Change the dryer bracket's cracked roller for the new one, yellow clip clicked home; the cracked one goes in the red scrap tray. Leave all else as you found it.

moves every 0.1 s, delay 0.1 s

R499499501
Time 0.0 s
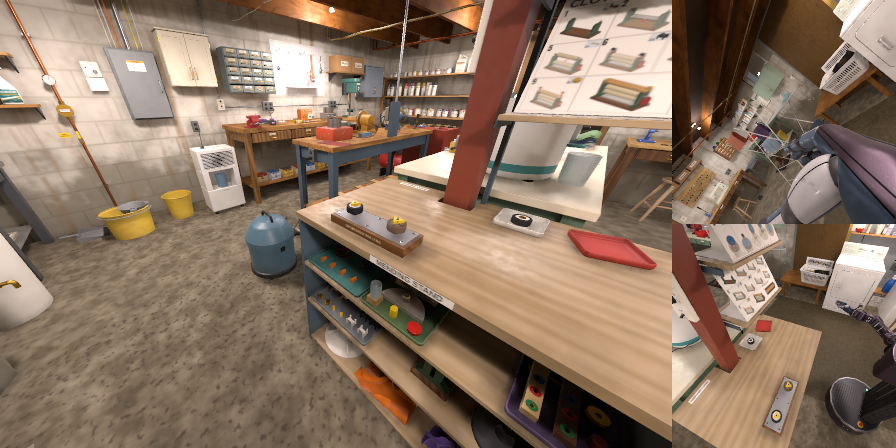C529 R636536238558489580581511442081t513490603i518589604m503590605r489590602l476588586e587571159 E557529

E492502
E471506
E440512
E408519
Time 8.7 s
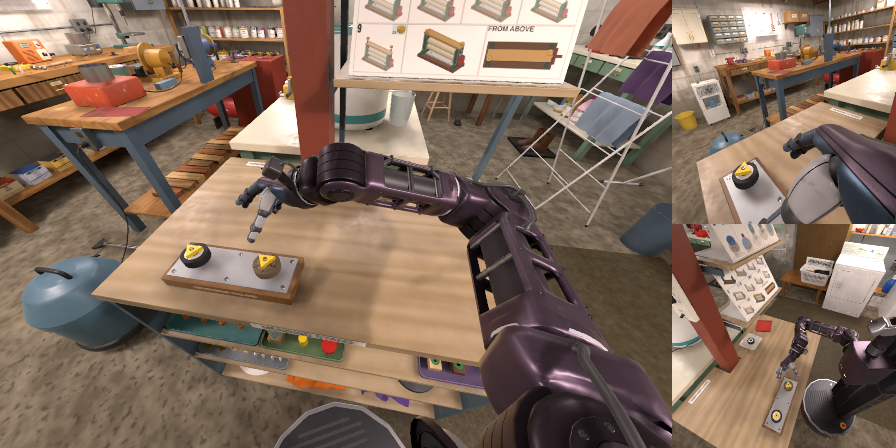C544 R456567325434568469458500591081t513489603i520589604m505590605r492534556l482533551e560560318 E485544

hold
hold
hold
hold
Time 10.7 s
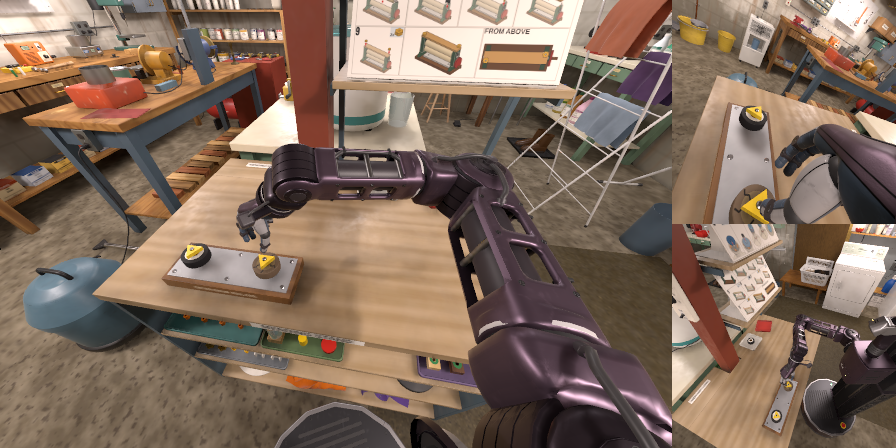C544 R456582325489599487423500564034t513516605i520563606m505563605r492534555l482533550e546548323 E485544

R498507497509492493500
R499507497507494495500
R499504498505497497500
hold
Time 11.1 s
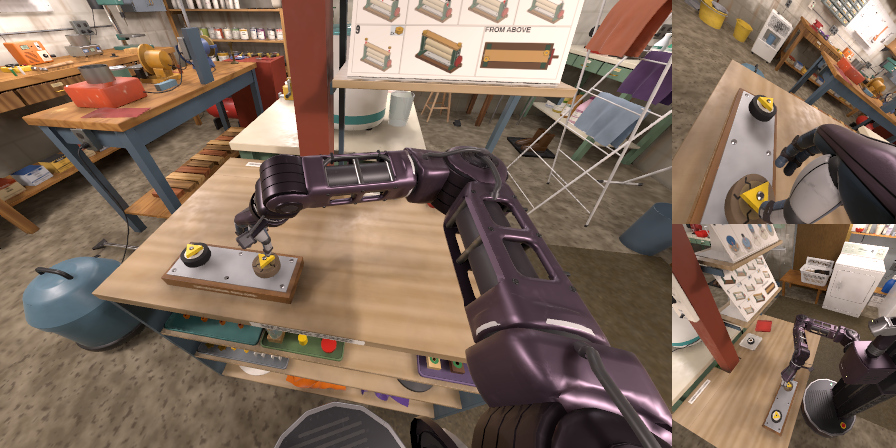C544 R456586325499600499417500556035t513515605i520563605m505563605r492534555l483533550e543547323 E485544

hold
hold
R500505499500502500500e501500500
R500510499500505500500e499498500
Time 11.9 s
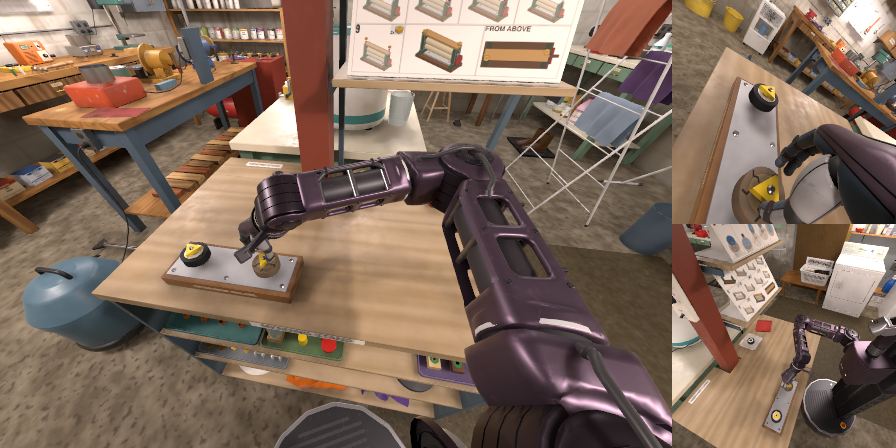C544 R456592325500600500422500563035t513515605i520563605m505563605r492534555l483533550e542546324 E485544

R500506499e499504500
hold
hold
hold
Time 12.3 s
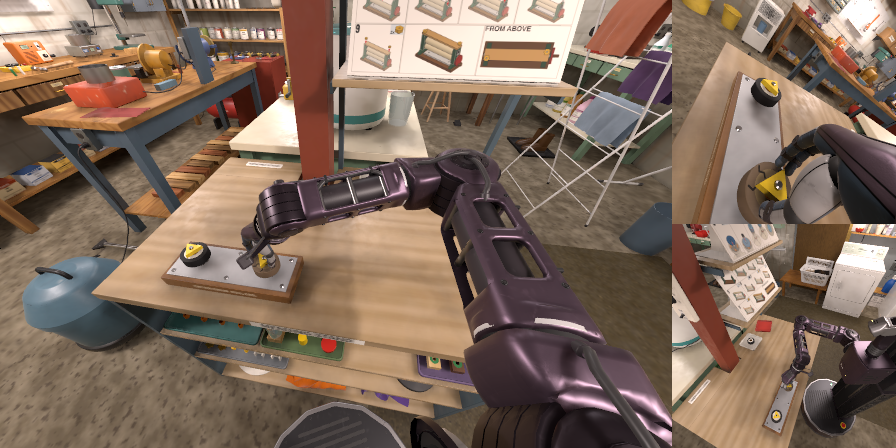C544 R457595325500600500422500563035t513515605i520563605m505563605r492534555l483533550e542548324 E485544

hold
Rt500506500i500495500m500495500
hold
Rt500506500i500495500m500494500
Rt500506500i500494500m500494500
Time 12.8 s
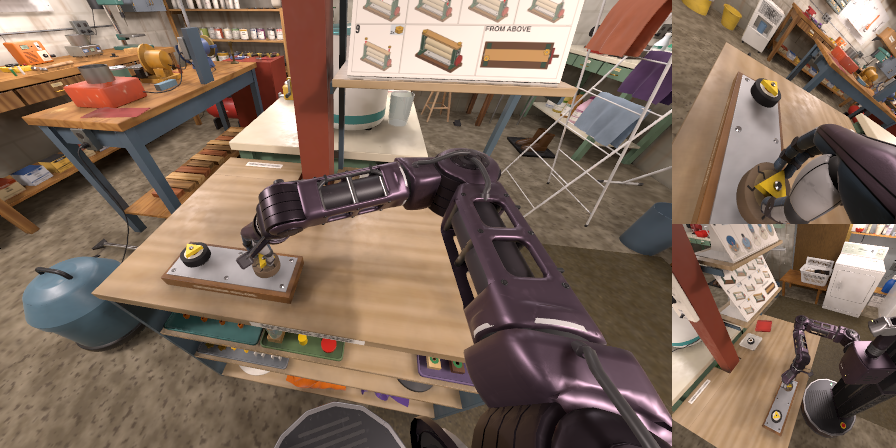C544 R457594325500600500422500563028t513519605i520560606m505560605r492534555l483533550e542547324 E485544

Rt500505500i500494500m500494500
Rt500500499i500494500m500494500
Ri500500499m500493499
Rt500500499m500493499
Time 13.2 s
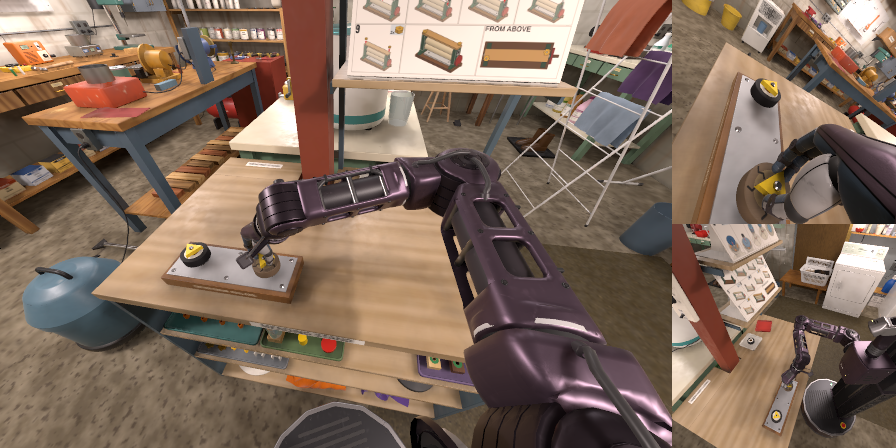C544 R457594325500600500422500563021t513521605i520555606m505554606r492534555l483533550e542547324 E485544

Rm500492499
Rt500501500m500492499
Ri500501500m500491498
Rm500490498
Rt500503499m499494497
Rt500508499i499498500m499492496r500500499
Rt500512497i499495499m499490495r500500497l500500498
Rt500513497
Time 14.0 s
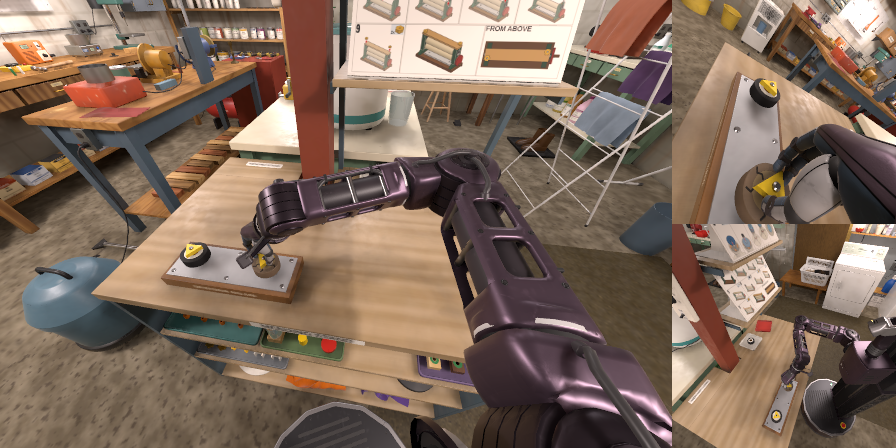C544 R457594325500600500422500563021t513521604i520557605m505551607r492534555l483533550e542547324 E485544

Ri500495499m500489495l500500498
Rr500500498l500500498
R499498498t501512497r500500498
R499495497i499496499r500500498l500500498
R499492497
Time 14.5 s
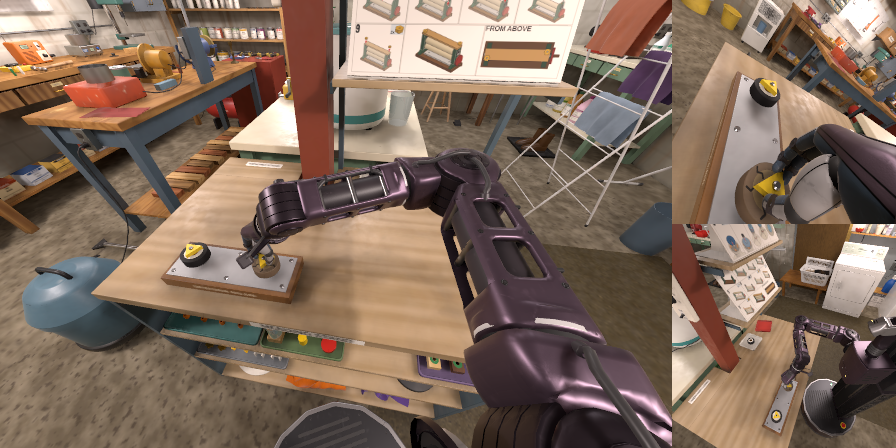C544 R457594325500600500423500563019t513522604i520555605m506551607r492534552l482533546e542547323 E485544

R499488498t500513497r500500498l500501498
R499487498
R499486498e501487499
R499490498t500511497m499493497r499501498l500501499e501487499
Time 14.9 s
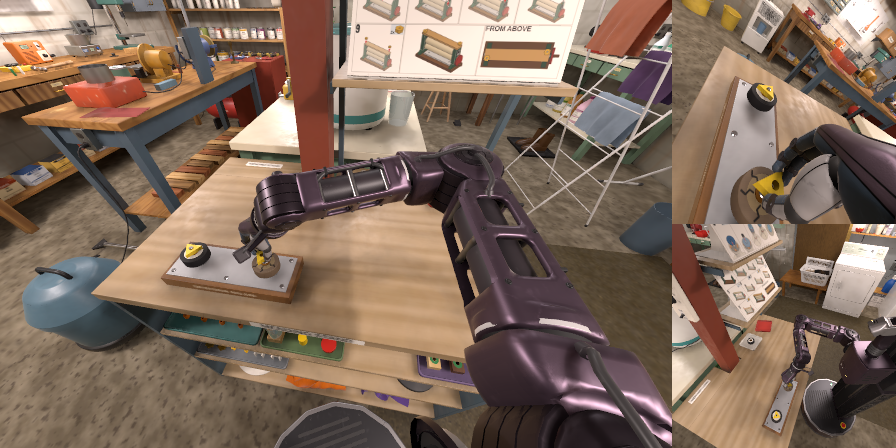C544 R456590325500600500422500563018t513522604i520555605m506549606r492534549l482534544e542545323 E485544

Rt500509498i499497499m499494497l500501499
R500499499
Rr500501499
Rm500494498
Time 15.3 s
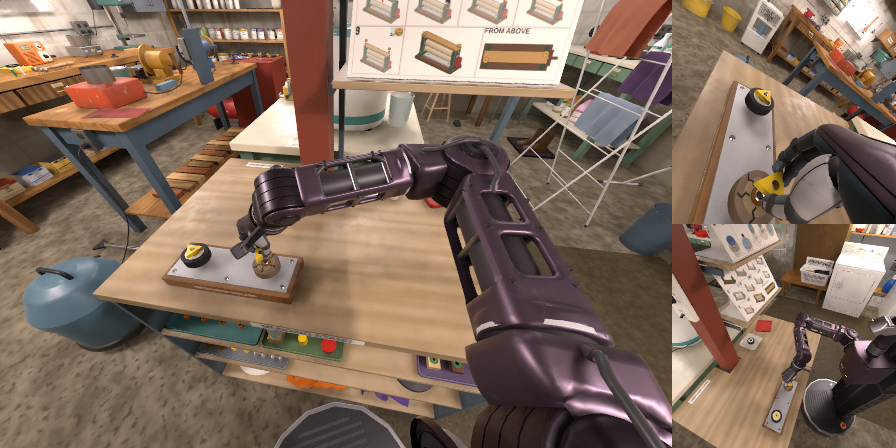C544 R457589325500600500422500563018t514522604i520555605m505549606r491535548l482535543e542543323 E485544

R498499499
R491499501
R481499503
R470499505
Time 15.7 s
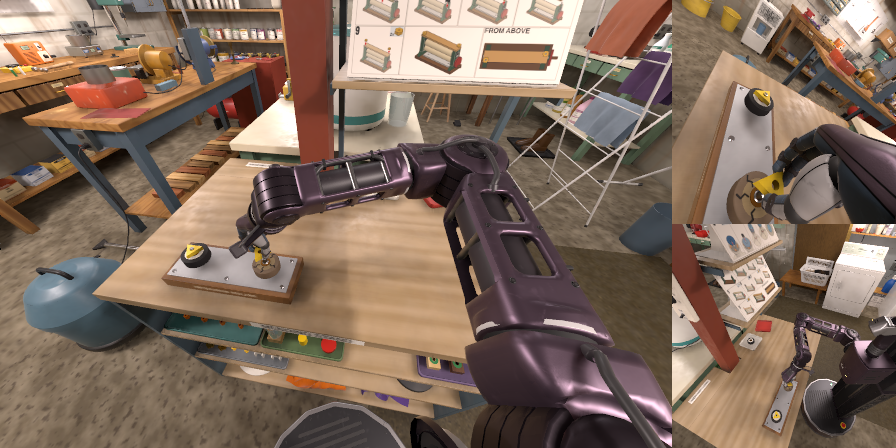C544 R455588325500600500422500563018t514522604i520555605m506549607r492535547l482535543e541542323 E485544

R462499506
R461505506
R466513506t499511497i499496499m499493497r500501500
R478523504t499512497e480513499
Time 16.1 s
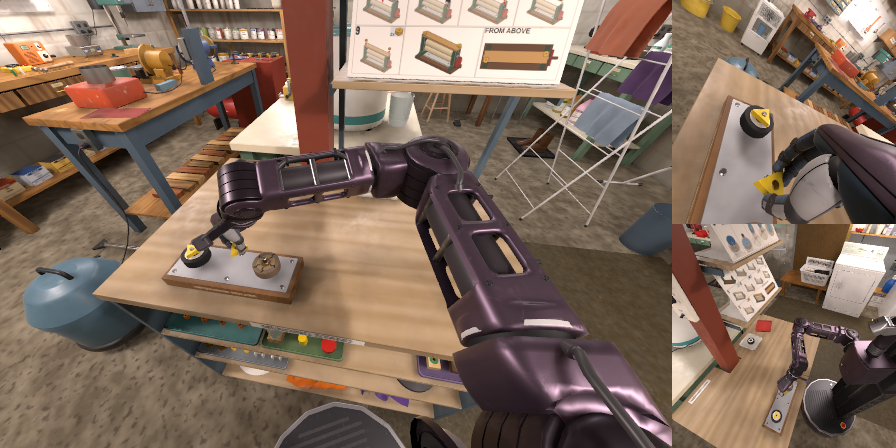C544 R442589328500600499422501563018t514522604i520555605m506549607r492535547l482535543e527543324 E485544

R490529501t499513497i499495499m500492497e491516500
R498527499e496514500
R500521499t499508498i499497499m500494497
R500516499
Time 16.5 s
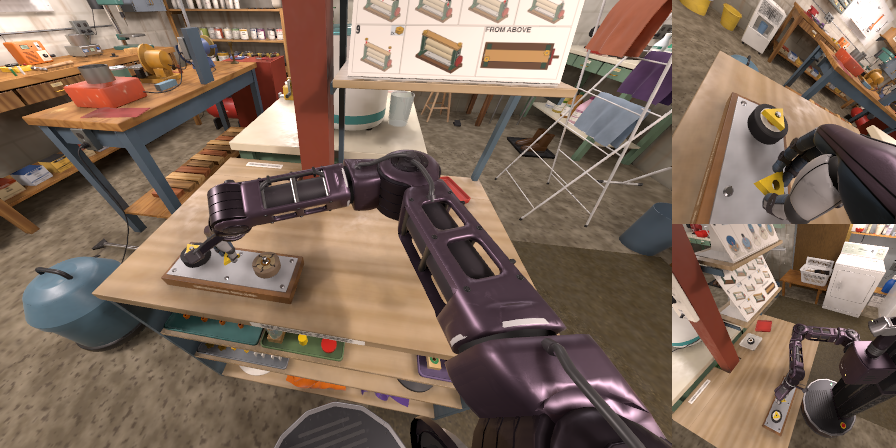C544 R436598329500600500422501563018t513522604i520555605m506549607r492536547l482535543e521548323 E485544

R499511499
Rt500509498
R500502499
hold
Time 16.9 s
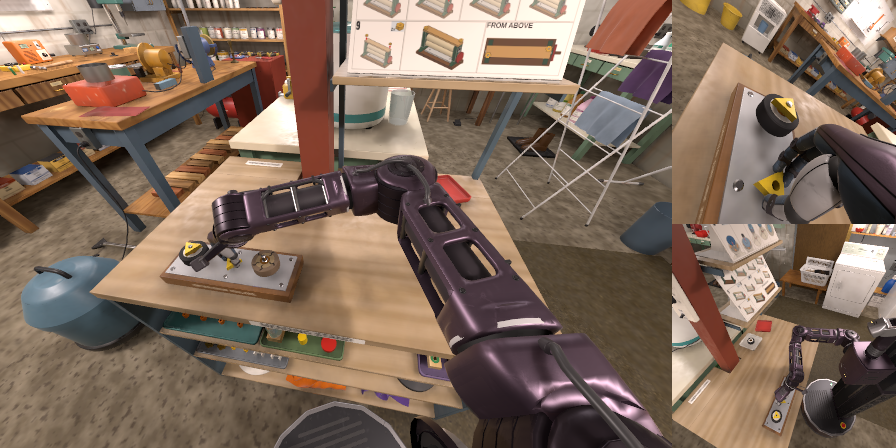C544 R436602329500600500422500563018t513522604i520555605m505549606r492536547l482535543e521550323 E485544

hold
R500500499t500505499i500498500m500497499
Rt499500500i500499500m500499500
R500499499t500498500i500502500m500502500
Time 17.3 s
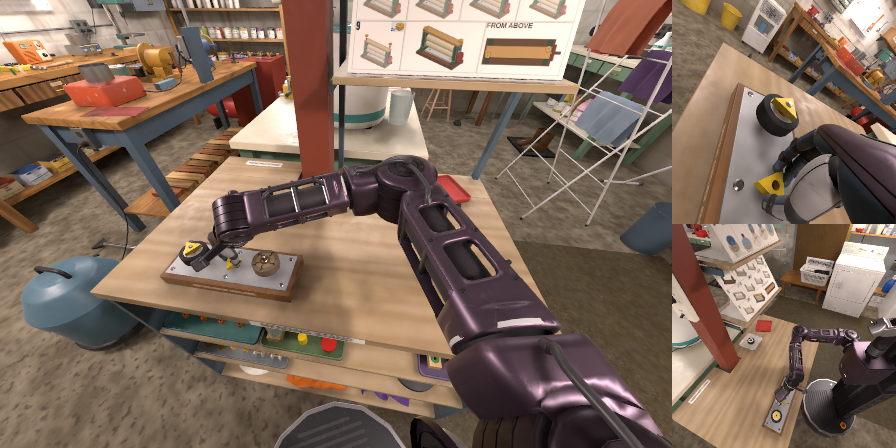C544 R436602329500600500422500563018t513521605i520556605m505549606r492536547l482535543e521550324 E485544

Rt500496500i500505500m500504500
R499498500t500490499i500512500m500517499r500500501l500500501
R499496499500501500500t500480500i500526500m500530498r500499504
R500490499499501501500t500480500i500524500m500529498r500499503l501498503
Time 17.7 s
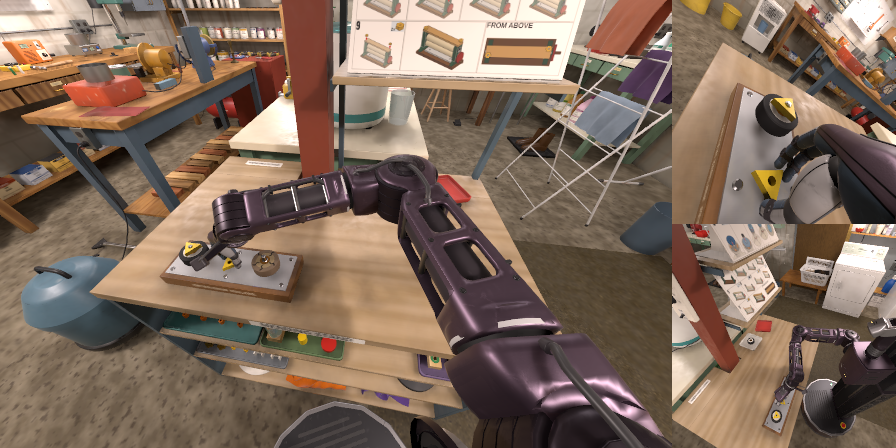C544 R436602329500600500422500563035t513514604i520564605m505560606r492536548l482535544e521550323 E485544

R500481499498501502500t500487500i500512500m500517499r500498505l501497504
R500469500497502503500m500505500r500500503l500498504
R502463499495502504500r500500503l500500503
R508467500492503507500r500500502l500500502
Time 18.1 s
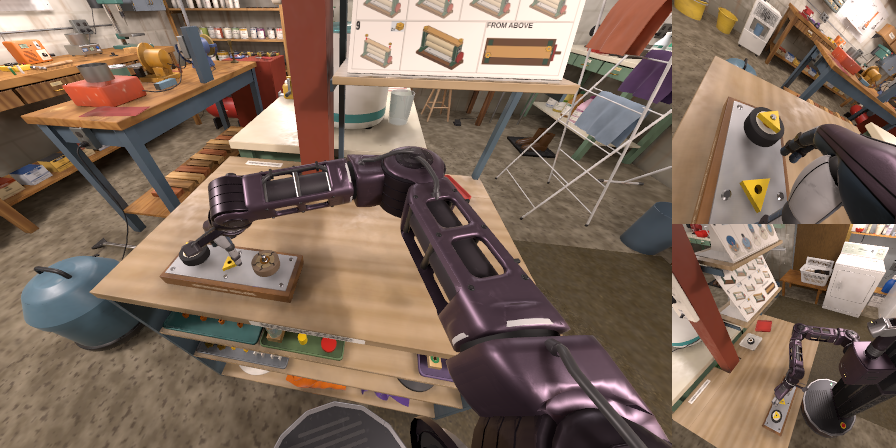C544 R436592329497600496424500565072t513498605i520582606m505582605r492535553l482532548e523547323 E485544

R516477501490505509500m500499500
R522490501488506511500l500500501
R525499501488506512500r500499501e540512500
R526504501488506512500
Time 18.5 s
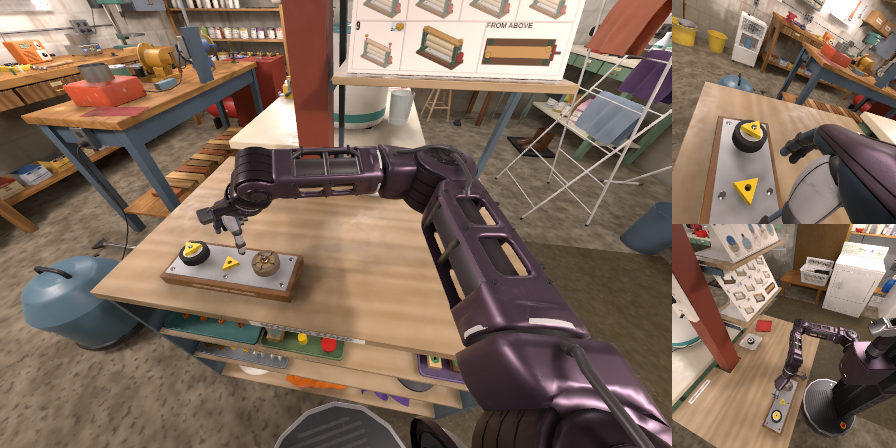C544 R441585329485598484428500569071t513497605i520581606m505581605r492534555l482533549e533546324 E485544

R526504501488506512500
R525504501488506513500
R525505501488506513500
R525505501489506513500
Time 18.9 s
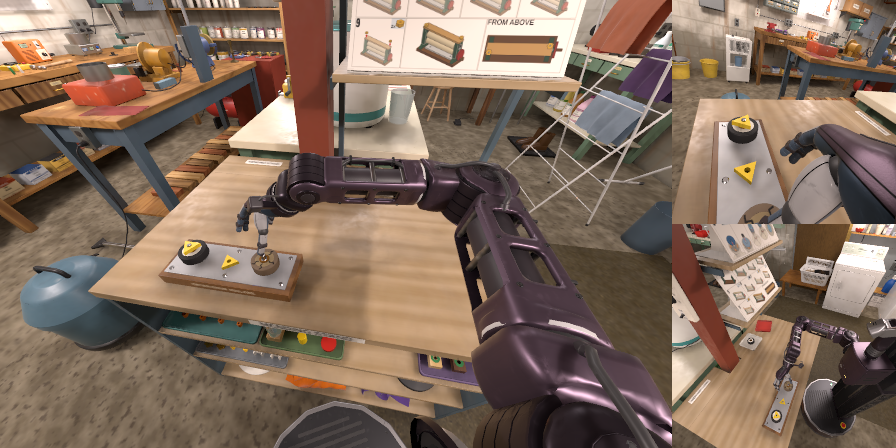C544 R453585330463588469435500576071t513497605i520581606m505581605r492533556l482533550e550552322 E485544

R525505500490506513500
R522505500491505512500
R518504500492504510500
R512503500495503507500
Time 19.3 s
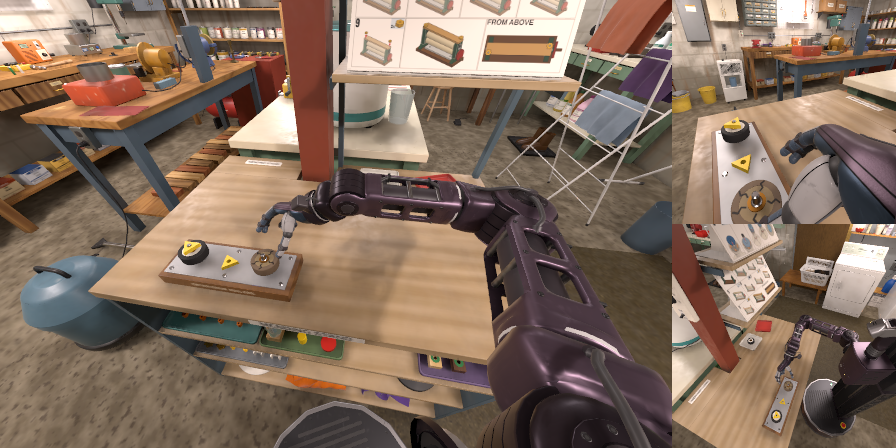C544 R462587330446574461442500581071t513497605i520581606m505581605r492533556l482533550e565560317 E485544

R508502499497502504500
R504501499498501502500
R501500499499500501500
hold
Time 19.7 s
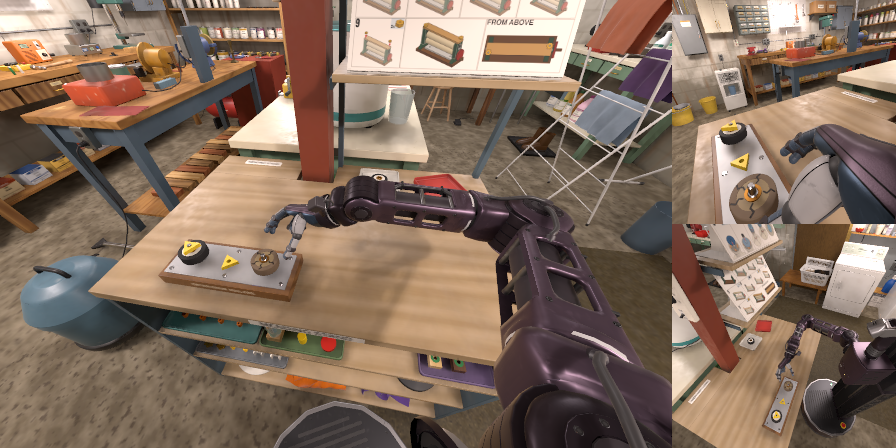C544 R465587330440569459444500583071t513497605i520581606m505581605r492533556l482533550e570562314 E485544

hold
R493505495e496500501
R487512492
R483518489
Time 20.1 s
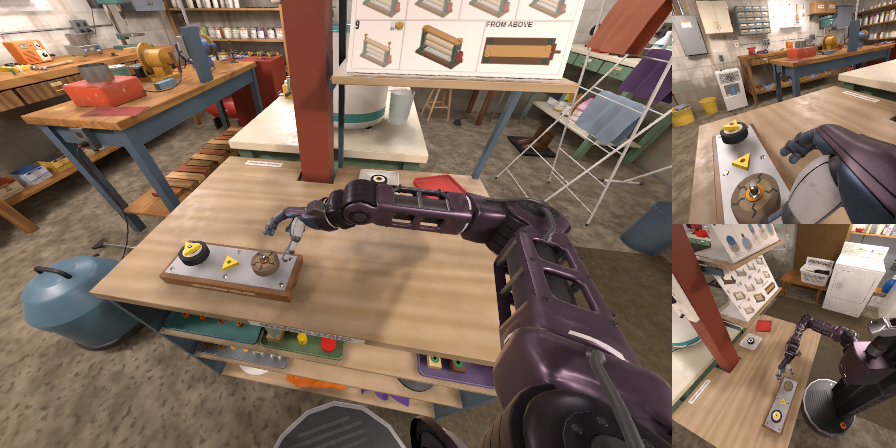C544 R464590329440569459444500583071t513497605i520581606m505581605r492533556l482533550e570564314 E485544

R484520489
R488516490
R492512493
R496507496
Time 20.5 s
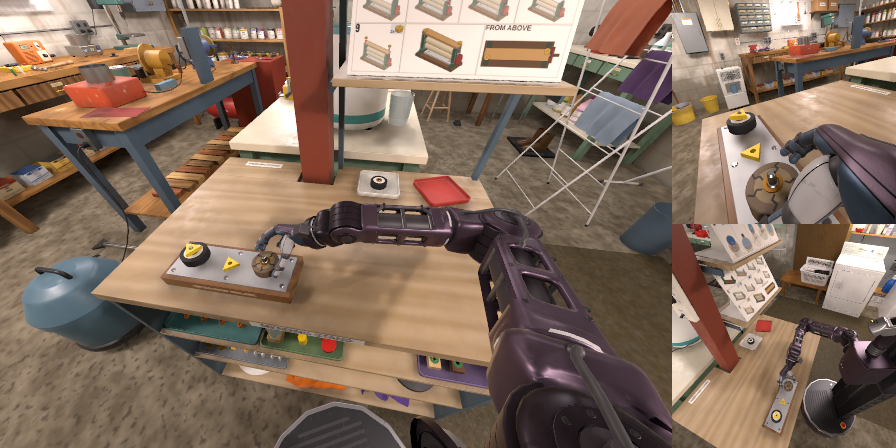C544 R458598325440569459444500583071t513497605i520581606m505581605r492533556l482533550e565570315 E485544

R498503499
hold
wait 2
Rt500505500i500496500m500495500
hold
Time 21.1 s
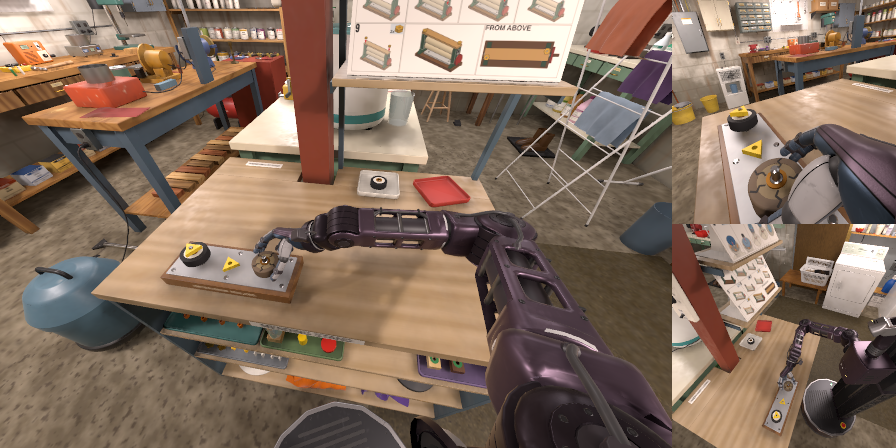C544 R458599325440569459444500583071t513497605i520581606m505581605r492533556l482533550e564571315 E485544

Rt499505500i500496500m500495500
Rt499504500i500496500m500495500
Rt500505500i500496500m500495500
Ri500496500m500495500
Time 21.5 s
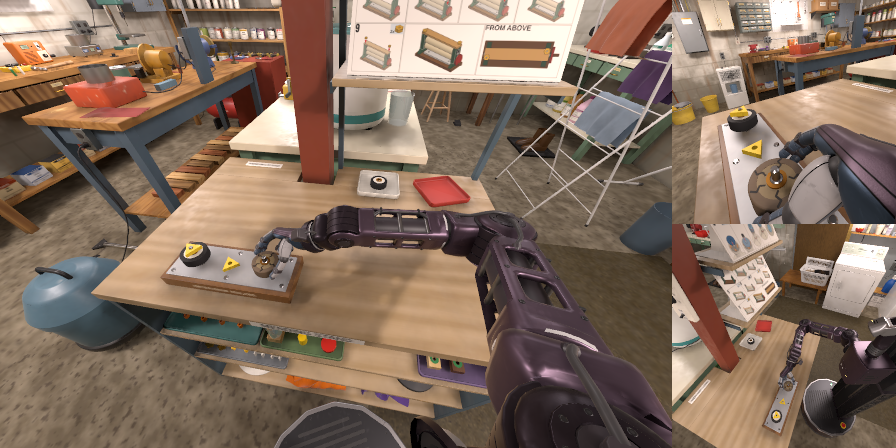C544 R458599325440569459444500583060t513503605i520576606m505575605r492533556l482533550e564571315 E485544

Rt500504500i500496500m500495500
Rt500499500i500496500m501500500
Ri500496500m500501500
Rt500505500i500499500m500498500
Rt501512500i499497500m500494500r500500498l501500498
Rt501517499i499494500m500492499
R500496499t501516499r500500497
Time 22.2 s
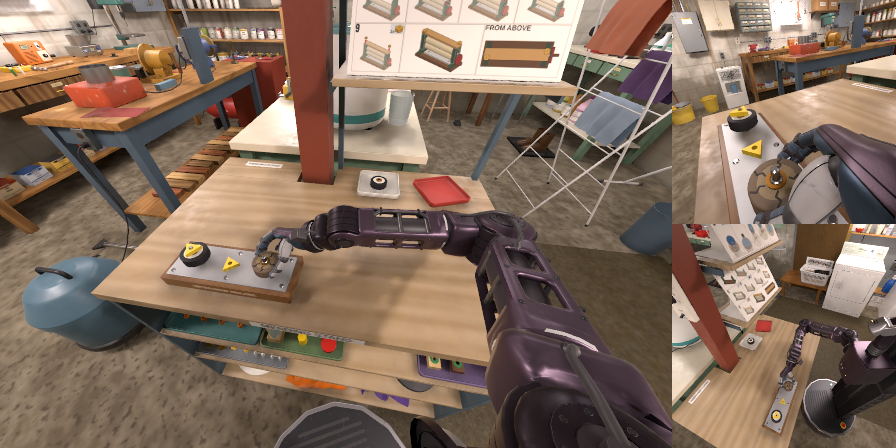C544 R458599325440569459444500583053t513506605i520572606m505572605r492533555l482533549e564571315 E485544

R499489499t501516499i500492500m500491499l501500498
R499480499r500500498
R499473499r500500498l500500498
R500473499
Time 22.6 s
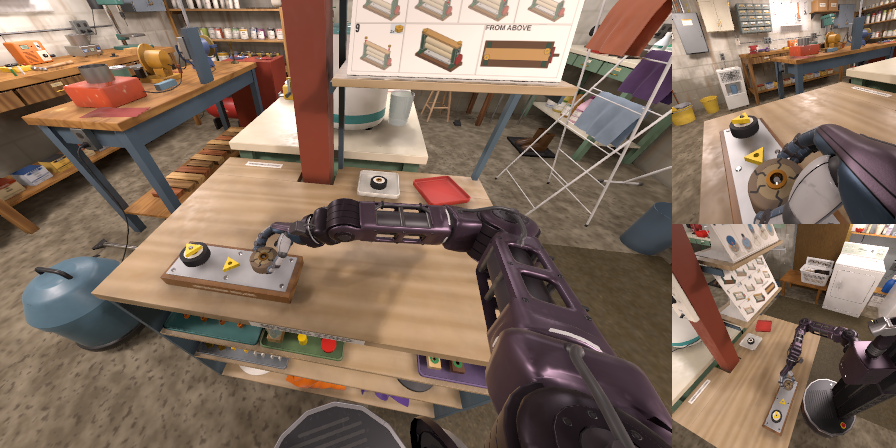C544 R458594325440569459444500583052t513507605i520571606m505571605r492533552l483533547e564569316 E485544

R500478499r500500498l500500498
R499486499
R499493499i499493499r500500498l500501498
hold
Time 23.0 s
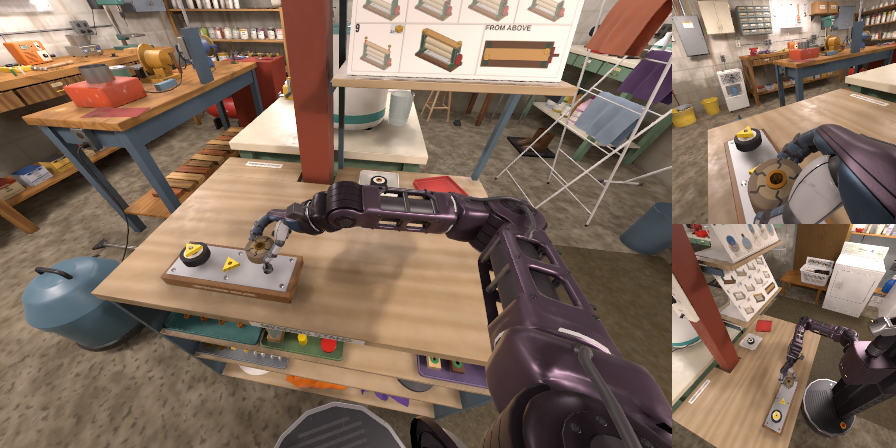C544 R458586325440569459444500583052t513507605i520571606m505571605r492533550l482533545e564565317 E485544

hold
Rr500501499l500501499
R500499500
R507499504500502500500e508496497
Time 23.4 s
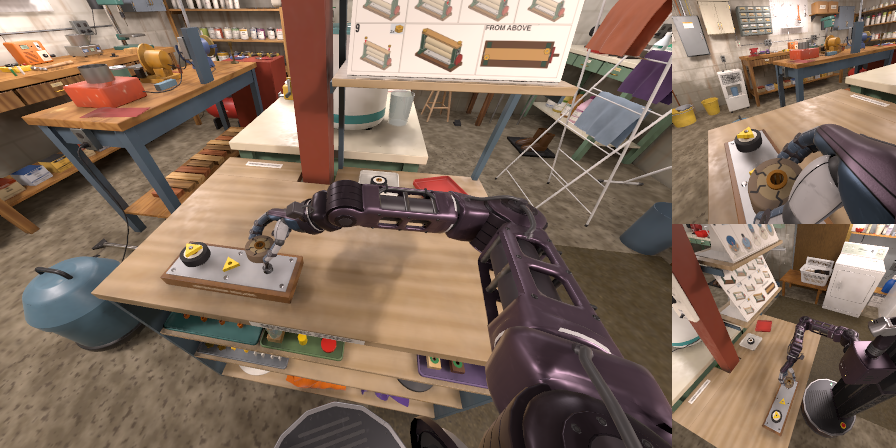C544 R458586325440569459444500583052t513507605i520571605m505571605r492534548l482534543e564564317 E485544

R516498510500505500500e517495493
R528497518500509500500t500516499r499501499e525494488
R538495524500512500500
R544495527500514500500
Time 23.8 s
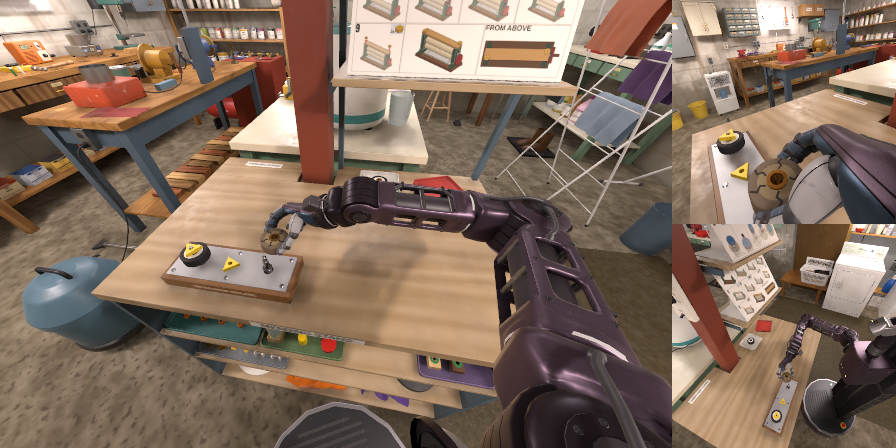C544 R466585331437569465451500587052t513507605i520571605m505571605r492535548l482535543e570563314 E485544

R546495529500514500500
R546497529500514499500
R545498529500514499500
R546500529501515500500
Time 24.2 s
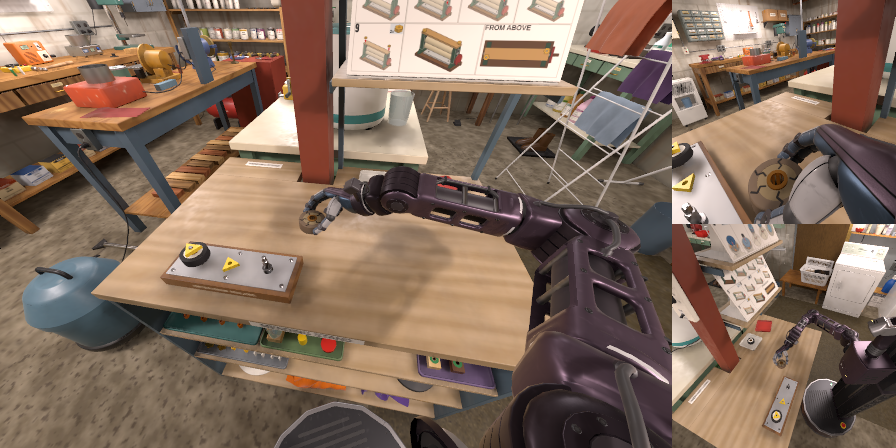C544 R485583344431569478470501595052t512507605i520571605m505571605r491535547l482535543e583560305 E485544

R545502529501515500500
R545504529500515500500
R545506530500514499500e515495483
R545506530500514500500e513493485
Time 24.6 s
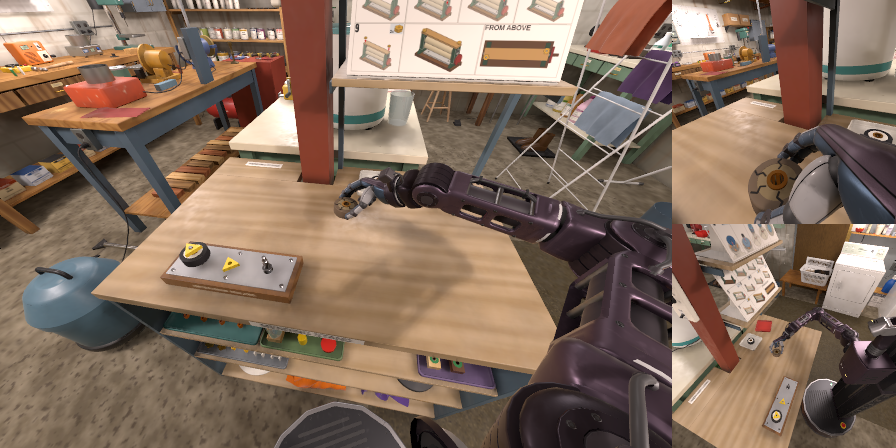C544 R504585357428569493491500600052t512507605i520571605m505571605r491535547l482535543e591559297 E485544

R545505529500515500500e510496487
R545505529500515500500
R545505529500515499500
R545505530501515499500
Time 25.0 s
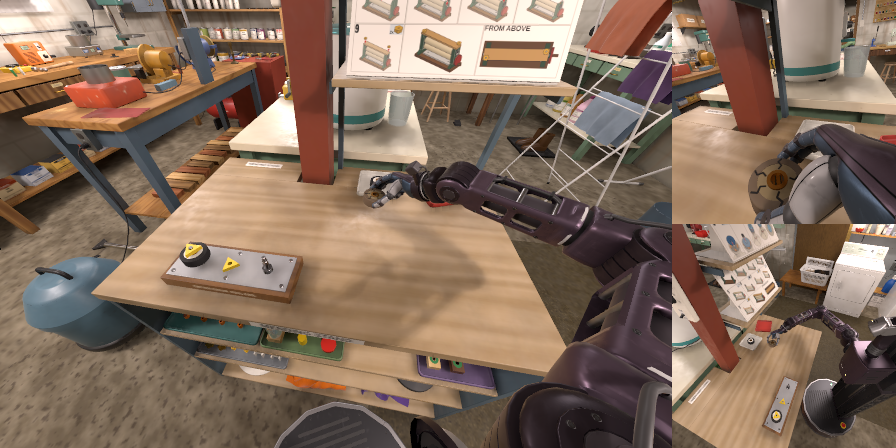C544 R523587370428569508511501599052t512507605i520571605m505571605r491535547l482535543e596558292 E485544

R545506529501515499500t502516498m500492498r500501499
R545506529500515500500
R545505529500515500500
R544505530500514500500
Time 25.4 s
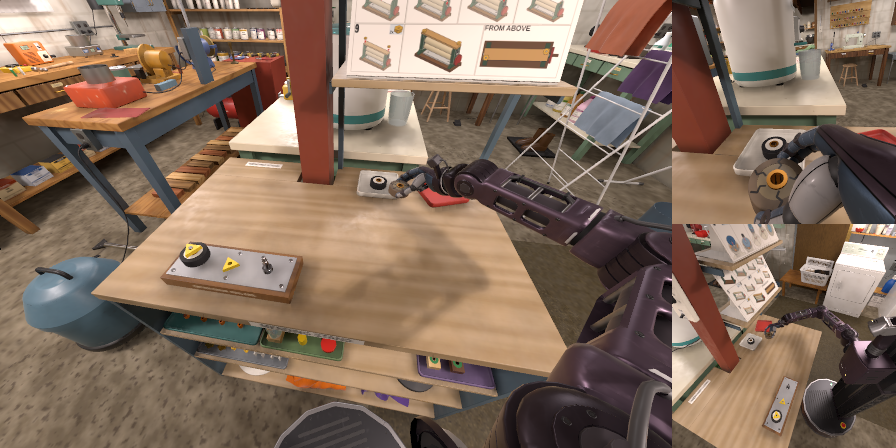C544 R543590383431569523532500595052t513507604i520571605m505571605r491536547l482535543e596558290 E485544

R544505530500514500500
R544505530500515499500
R544506529501515499500e490502514
R543507529501515499500e487503517
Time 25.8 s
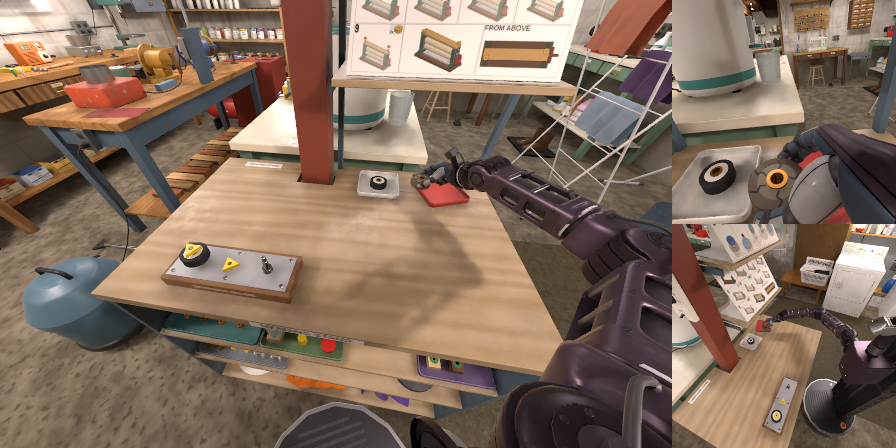C544 R562593396438569536550501586052t513507604i520571605m505571605r491536547l482535543e594560293 E485544

R541509528500514500500e484503517
R533517523500512500500e482510519
R524525517501509499500e482514517
R512529508501505499500e487514511
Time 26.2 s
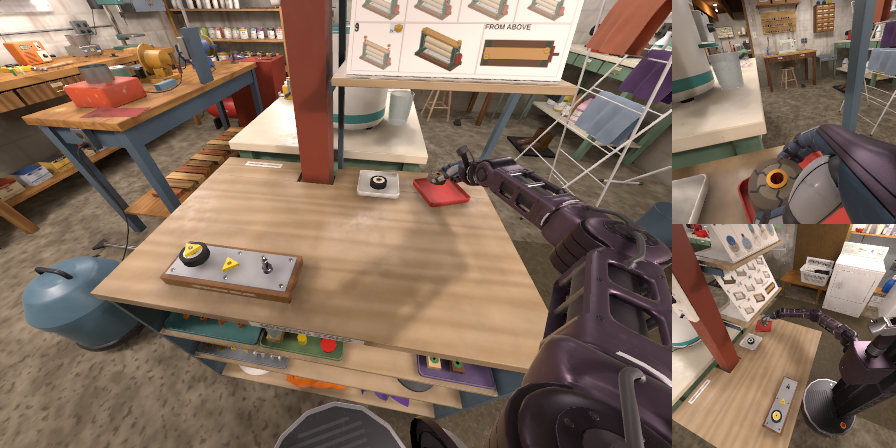C544 R578598406445569546565501576052t513507604i520571605m505571605r491536547l482535543e588562300 E485544

R503526503
R499520500
R498513499
R498507498
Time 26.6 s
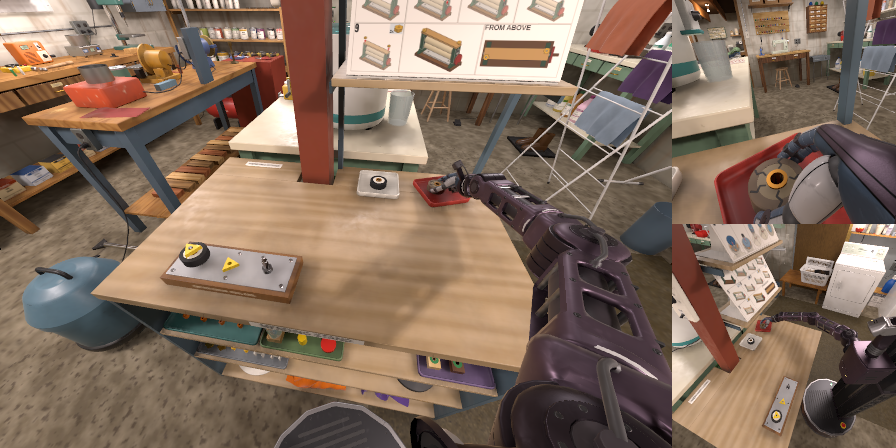C544 R580608408447569548567500574052t513507604i520571605m505571605r491536547l482535543e584567303 E485544

hold
hold
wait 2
Rt500508500i500497500m500496500
R499500499t500499500i500499500m500499500
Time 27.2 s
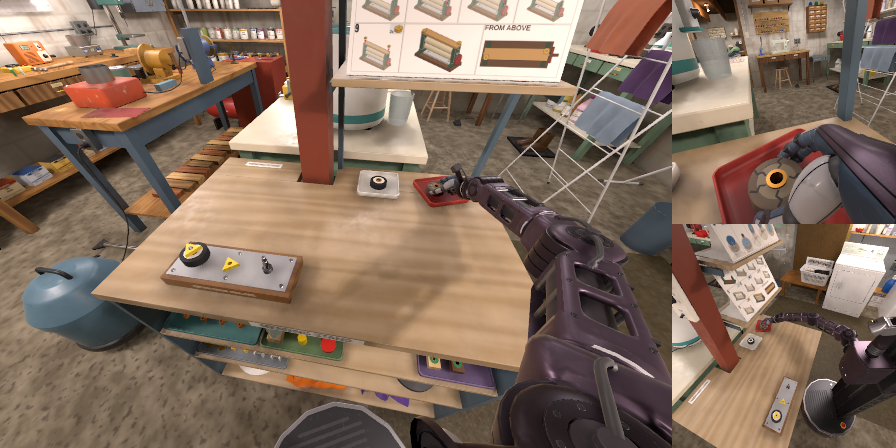C544 R580610408447569549567500574052t513507604i520571605m505571605r491536547l482535543e583568303 E485544

Rt500498500i500502500m500502500
R499499499t500496500i500504500m500504500
Rt500491500i500510500m500510500r500500501l500500501
R499496499m500511500r500499505l501498502
